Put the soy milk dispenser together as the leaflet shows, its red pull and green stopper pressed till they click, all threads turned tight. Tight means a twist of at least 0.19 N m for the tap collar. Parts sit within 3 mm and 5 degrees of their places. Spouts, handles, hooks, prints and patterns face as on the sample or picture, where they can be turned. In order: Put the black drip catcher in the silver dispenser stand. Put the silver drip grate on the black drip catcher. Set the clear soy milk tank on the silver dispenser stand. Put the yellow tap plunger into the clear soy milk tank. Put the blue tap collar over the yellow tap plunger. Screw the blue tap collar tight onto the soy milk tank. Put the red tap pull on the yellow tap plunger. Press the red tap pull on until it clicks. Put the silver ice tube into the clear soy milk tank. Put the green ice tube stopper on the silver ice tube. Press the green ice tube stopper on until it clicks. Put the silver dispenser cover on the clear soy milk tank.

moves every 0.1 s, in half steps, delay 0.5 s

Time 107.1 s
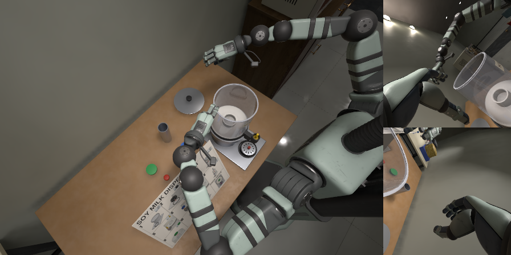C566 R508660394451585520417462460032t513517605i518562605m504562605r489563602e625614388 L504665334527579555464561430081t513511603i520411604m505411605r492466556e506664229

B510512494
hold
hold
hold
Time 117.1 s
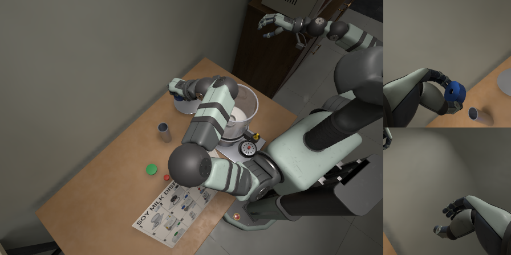C566 R573655433432571519434430527032t513517605i518562605m504562605r489563602e684651386 L485656358483598512585521452040t514490604i520437605m506439605r492464547e503598278

hold
hold
hold
hold
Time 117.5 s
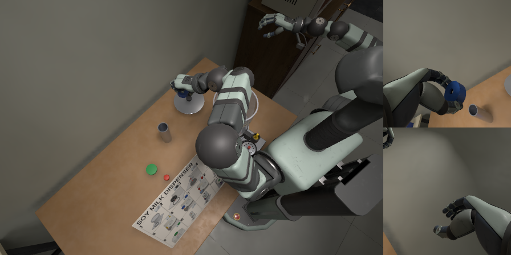C566 R573655433432571519434430527032t513517605i518562605m504562605r489563602e684651386 L487655359480597510590523462040t514490605i520437605m506439605r492464547e512594283

B499498501
L499500497 B495494505
B489487511
R505498496501500503500 B483479517
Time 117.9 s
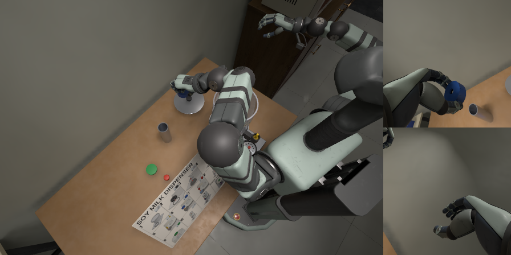C566 R573655433432571519434430527032t513517605i518562605m504562605r489563602e684651386 L487655358480597510590523462040t514490605i520437605m506439605r492464547e512594283

R509496496 B478471522
L508496498500500500500 B474465526
B470460531
B467456535
B464452538
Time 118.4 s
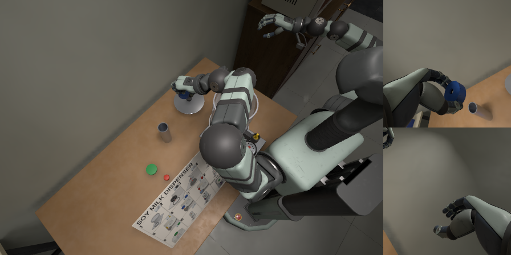C566 R573656432432571517433430525032t513517605i518562605m504562605r489563602e688652388 L489656356480597510591522464040t514490605i520437605m506439605r492464547e519594280

B462448540
L504498498 B461446542
Lt500476496 B460445543
B459445542
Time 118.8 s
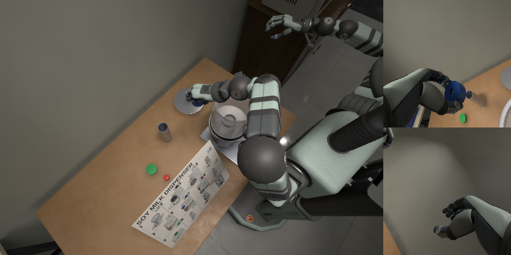C566 R582655429430570511432429520032t513517605i518562605m504562605r489563602e700652396 L505655345479598508593522472040t514490605i520437605m506439605r492464547e541594272

B460446542
B462448541
B464450539
B466454535
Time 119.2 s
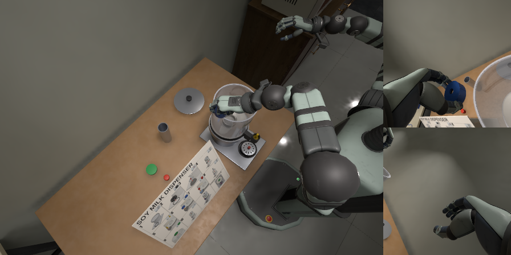C566 R594655426429570502430429511032t513517605i518562605m504562605r489563602e715652408 L528655333478597505596522484040t514490605i520437605m506439605r492464547e573594265

B469459532
B473465528
B478471523
B482477518
